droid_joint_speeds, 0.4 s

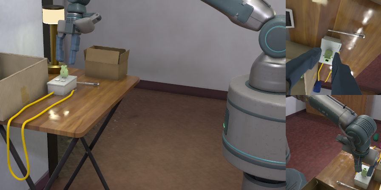R joints 3 58 54 19 71 -100, 759 39 103, -1 31 -95, -100 0 1, 33. Torso joints 19. Camera 105 1354 505, 25 -91 -34, -96 -28 4

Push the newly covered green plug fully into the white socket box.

[-0.28, 0.05, -0.21, -0.63, 0.05, 0.47, 1.00, 0.000]
